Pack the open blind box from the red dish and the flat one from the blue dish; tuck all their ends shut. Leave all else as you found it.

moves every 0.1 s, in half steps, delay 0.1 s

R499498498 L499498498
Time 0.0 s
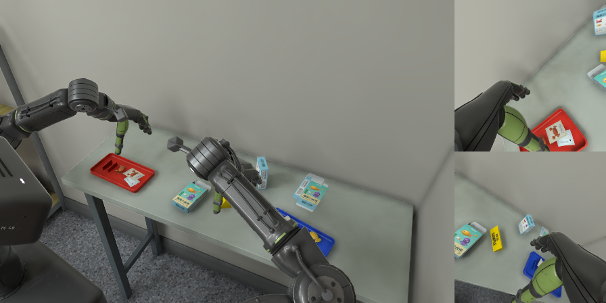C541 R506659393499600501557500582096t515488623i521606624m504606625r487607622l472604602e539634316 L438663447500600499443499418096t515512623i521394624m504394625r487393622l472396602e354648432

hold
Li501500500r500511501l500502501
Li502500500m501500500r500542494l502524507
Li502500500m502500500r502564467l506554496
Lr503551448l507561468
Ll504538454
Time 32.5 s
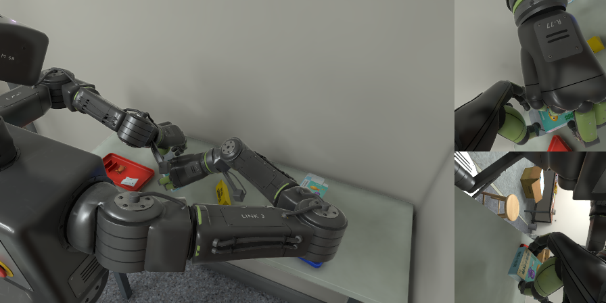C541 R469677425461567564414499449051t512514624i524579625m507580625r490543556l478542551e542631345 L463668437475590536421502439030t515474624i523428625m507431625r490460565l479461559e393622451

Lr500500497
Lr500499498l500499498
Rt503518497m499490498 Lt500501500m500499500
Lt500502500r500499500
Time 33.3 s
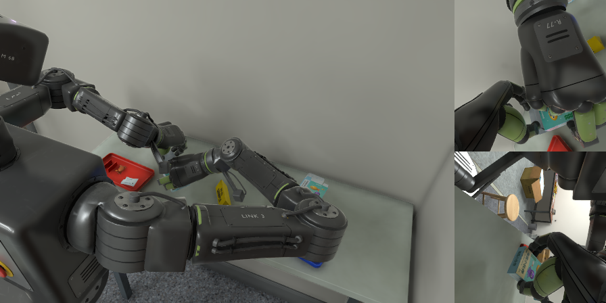C541 R469677425461567563414499449051t515514624i524579625m507580625r490543556l478542551e542631345 L463668437475590536421502439028t514473623i523429625m507431625r490459562l479460556e393622451

Lt501500500
Rt503518498 Li500501500m500501500r500500499l500500499
R499496498503500501500
R501496497505496502500 Lt501504501i501501500m500499500r499500502l500500502
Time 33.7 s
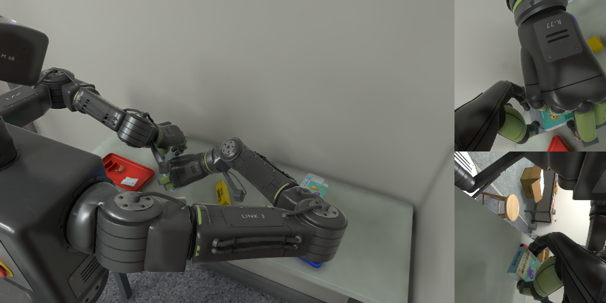C541 R469677425461567564414499449051t515514624i524579625m507580625r490543556l478542551e542631345 L463668437475590536421502439027t514472623i523429625m507431625r490459563l478461557e393622451

R503494497509492507500 Lt501506501l500500502
R506492498514488510500 Lr500500502
R508490497517484511500 Lt501510501i500495501m500495501r500501501l501500501
R507488495517482513500 Lr500501501
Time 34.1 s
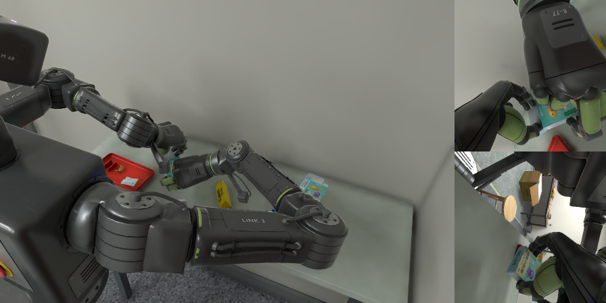C541 R470676424453559566418499442051t516513625i524579625m507579625r490543556l478542551e542633343 L463668437475590536421502439032t515477624i524430625m507430625r490459565l478461559e393622451

R505490496517486511500 L497496499t500504500i500496500
R503494497512490509500e494522494 L499490496
R501496497506494504500 L500478494t500498500
L501468496
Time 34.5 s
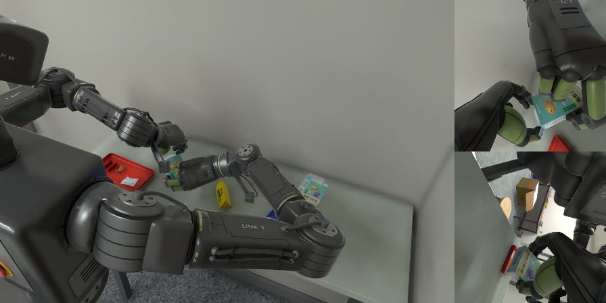C541 R472674424442548566424499435051t516513625i524579625m507579625r490543556l478542551e541637341 L463667437475590536421503439042t515483624i524425625m507426626r490460566l479461559e393622450

R497498499 L490464502500502500500
L469466513497508499500
L454478519493516498500
L450496514487524498500
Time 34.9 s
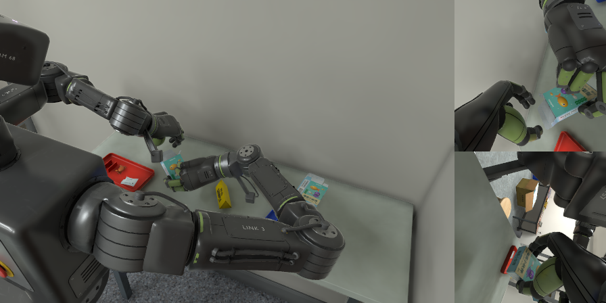C541 R472674423442548566425499434051t516513625i524579625m507579625r490543556l478542551e541637341 L460660438477591536418502443041t515481625i524425625m507426626r490460566l479461559e389619452

L451510505484530497500e407506512
Rt500519497m499492499 L453518500484532497500e403508507
L454522497484532497500
L456524497484532497500
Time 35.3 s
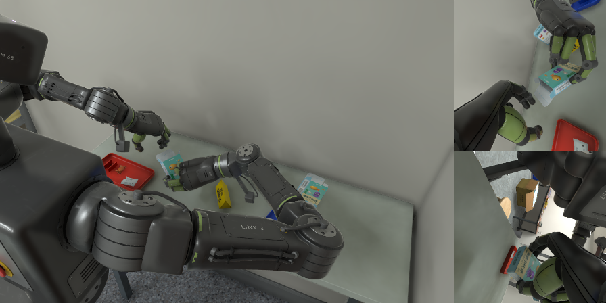C541 R472674424442548566425499434051t516513625i524579625m506580625r490543556l478542551e541637341 L450663439486595529407498463041t515481625i524425625m507426626r490460566l479461559e369619455

L458526496484532497500
L462528495484532497500
L464530494484532497500
L464532494484530497500
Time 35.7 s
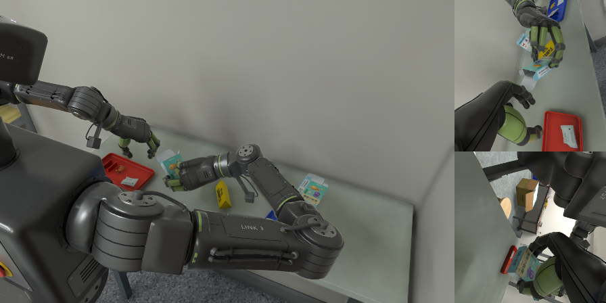C541 R472674424442548566425499434051t515513625i524579625m506580626r490543556l478542551e541637341 L442669438494598520401497487041t515481625i524425625m507426626r490460566l479461559e350623453

L466534495484530497500
L468536494484532497500
L471536496484532497500
L475540496484532497500
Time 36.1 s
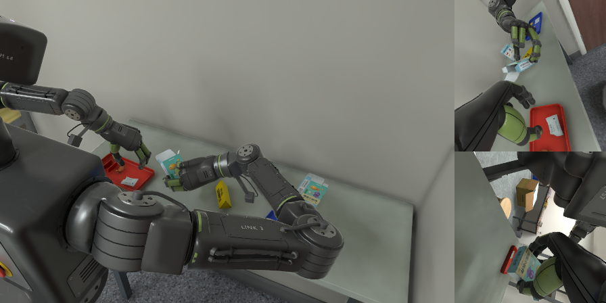C541 R472674424442548566425499434051t515513625i524579625m506580626r490543556l478542551e541637341 L435677437500600508401499511041t515481625i524425625m507426626r490460566l479461559e337625448

L482538498486528497500
L489534498490516497500
L493522498497508499500
L497510497
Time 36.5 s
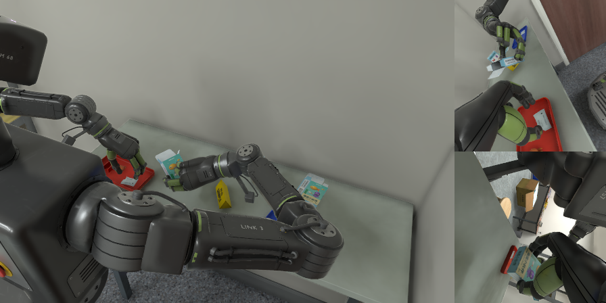C541 R472674424442548566425499434051t515513625i524579625m506580626r490543556l478542551e541637341 L432685436503600499404503527041t515481625i524425625m507426626r490460566l479461559e333628446

hold
hold
L499508503
L498520505498502501500
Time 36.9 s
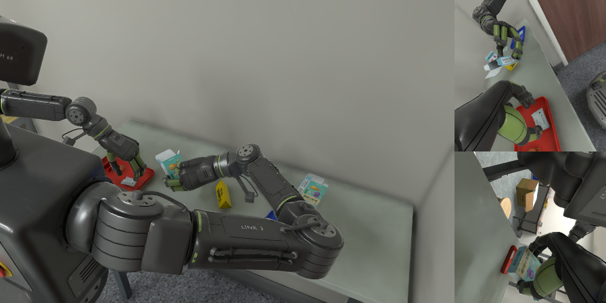C541 R472674424442548566425499434051t515513625i524579625m506580626r490543556l478542551e541637341 L432686436503600500404503528041t515481625i524425625m507426626r490460566l479461559e333628446

L499526503
L500524500500502500500
L499518498
L499512498
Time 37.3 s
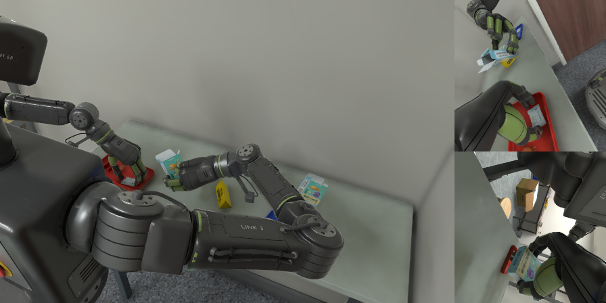C541 R472674424442548566425499434051t515513625i524579625m506580626r490543556l478542551e541637341 L432692437503600499404503529041t515481625i524425625m507426626r490460566l479461559e334631445

hold
Lt500495500i500504500m500506500
hold
Li500505500m500506500
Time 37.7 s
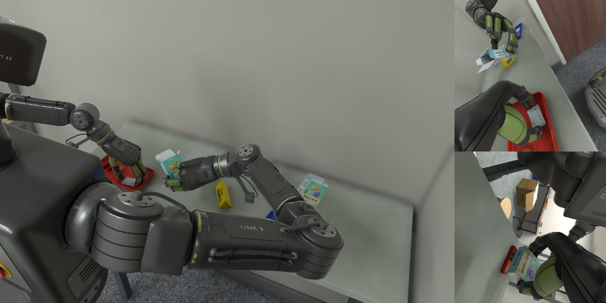C541 R472674424442548566425499434051t515513625i524579625m506580626r490543556l478542551e541637341 L432692437502600499404502529039t515482625i524427625m507428626r490460566l479461559e334631446

Lt500494499i500504500m500506499
Rt500518497m500491498 Li500504500m500506499
Lt499494500i500504500m500506500
Li500504500m500505500
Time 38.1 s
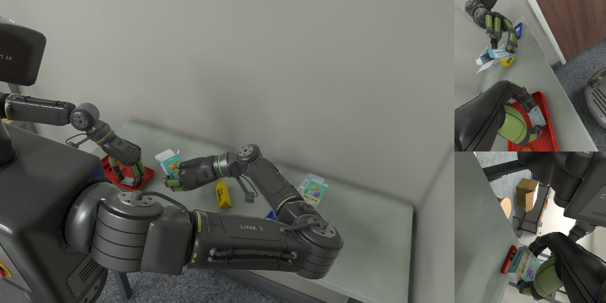C541 R471674424442548566425499434051t515513624i524579625m506580626r490543556l478542551e541637341 L432692437502600499404502529032t516481624i524432625m507436625r490460566l479461559e334631446

Li500504500m500505500
Lt500493500i500505500m500505500
Lt500492499i500505500m500505500
Lt500491499i500505500m500505500
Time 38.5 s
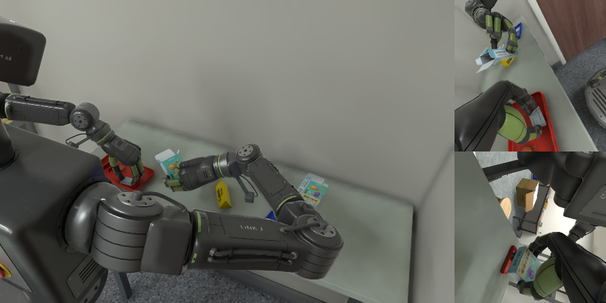C541 R471674424442548566425499434051t515513624i524579625m506580626r490543556l478542551e541637341 L432692437502600499404502529026t515480625i524437625m507442626r490460566l479461559e334631446

Lt500490499i500505500m500506500
Lt500496499i500505500m500506499
Li500505500m500506499
Li500505500m499506499
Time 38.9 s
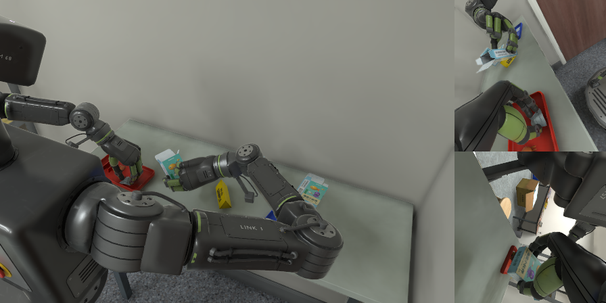C541 R471674424442548566425499434051t515513624i524579625m506580626r490543556l478542551e541637341 L432692437502600499404502529019t515479625i524443625m507447626r490460566l479461559e334631446

Li500506500m499505500
Li499506500
Li499507499m500503500
L495510498t500491499i499504498m500502498
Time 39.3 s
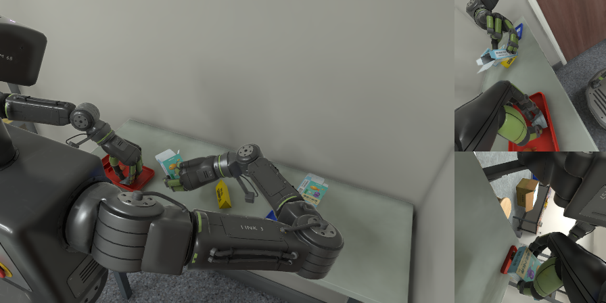C541 R472674424442548566425499434051t515513624i524579625m506580626r490543556l478542551e541637341 L432692437503600499404503529015t516480625i524448626m506452626r490460566l479461559e334631446

Lt500487498i499505498m500504497r500499498l500500498
Lt501483497i499504498m499506497r500500497
Li499503499l501500497
Lr500500497
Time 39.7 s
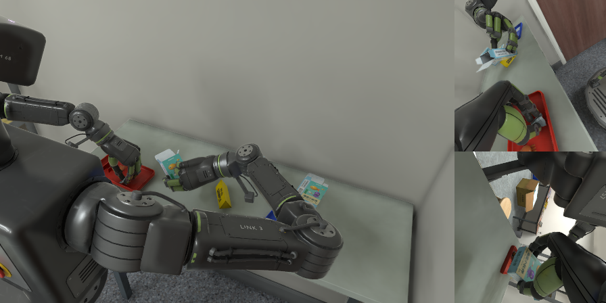C541 R471674424442548566425500434051t515513624i524579625m506580626r490543556l478542551e541637341 L431692437502600499404502529005t515476624i523454624m506457623r490460564l479461558e334631445

Lt501487498i499502500r500500497l501499498
Lt501488498l500500498
Li499503499r500500497l500500498
Lt501489498l500500498
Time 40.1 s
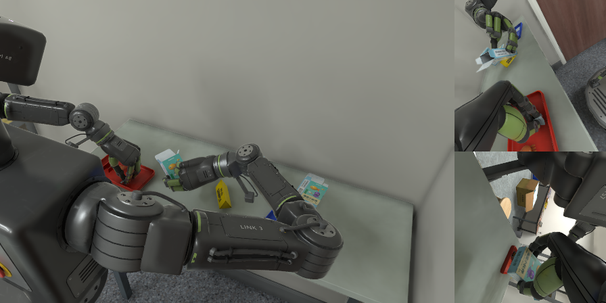C541 R471674424442548566425499434051t515513624i524579625m506580626r490543556l478542551e541637341 L431692437502600499404502529000t515471624i522455624m505457623r490460561l479460555e334631445

Lr500499497l500499498
L501504496l500499498
L501498496i500503499r500499498l500499498e501494502
L503488497r500499498
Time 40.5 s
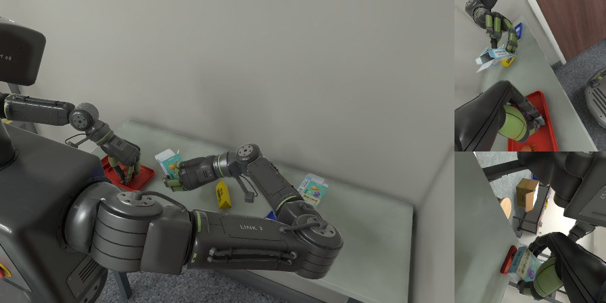C541 R471674424442548566425499434051t515513624i524579625m506580626r490543556l478542551e541637341 L431692437502600499404502529000t515470624i522455624m505457624r490459558l478459552e334631445

L501478497t501489497l500499499
L499470496r500499499
L499466496m500503498r499498499
L499470498
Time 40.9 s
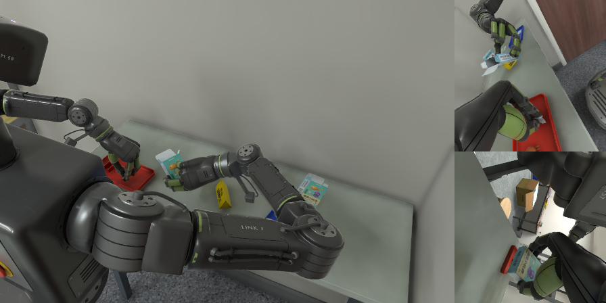C541 R472674424442548566425499434051t515513624i524579625m506580626r490543556l478542551e541637341 L432687437502600499404503529000t515469624i524455624m505456624r490458556l478458551e334629446

L498482501
hold
L499498498
hold
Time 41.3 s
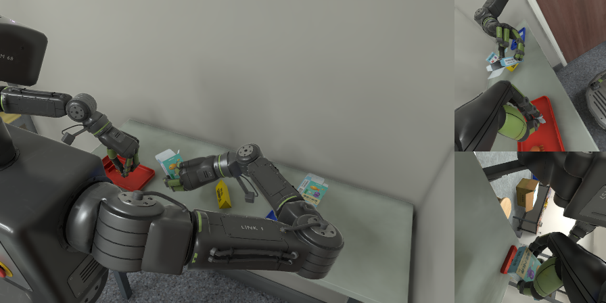C541 R472674424442548566425499434051t515513624i524579625m506580626r490543556l478542551e541637341 L432684437502600499404503529000t515469624i524455624m506456624r489457556l478458551e333627446

hold
hold
Rt502519497
hold
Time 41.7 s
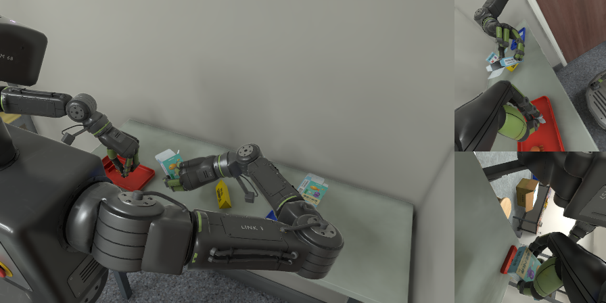C541 R472674424442548566425499434051t515513624i524579625m506580626r490543556l478542551e541637341 L432684437502600499404503529000t515469624i524455624m506456624r489457556l478458551e333627446

L499490498
L502474499
L506452500500504500500
L514430497501512502500
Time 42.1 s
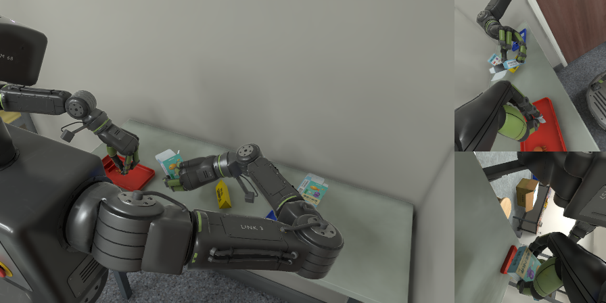C541 R471674424442548566425499434051t515513624i524579625m506580626r490543556l478542551e541637341 L432681437502600499405503530000t515469624i524455624m506456624r489457556l478458551e333626446

L524420496501520504500
L535420496501528504500e556464526
L544424497501532504500
L552430496501532504500
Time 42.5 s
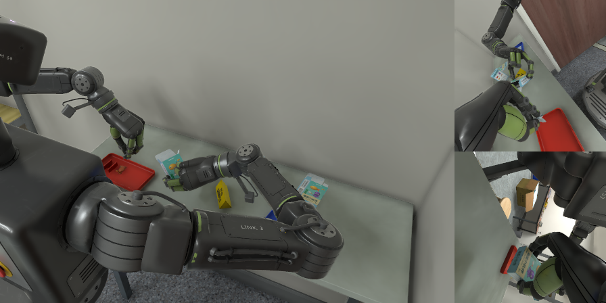C541 R471674424442548566425499434051t515513624i524579625m506580626r490543556l478542551e541637341 L438664437500600500411500546000t515469624i524455624m506456624r489457556l478458551e341620450

L557438494501532502500
L564444494503532501500
L569456492503532503500
L574472492501532504500
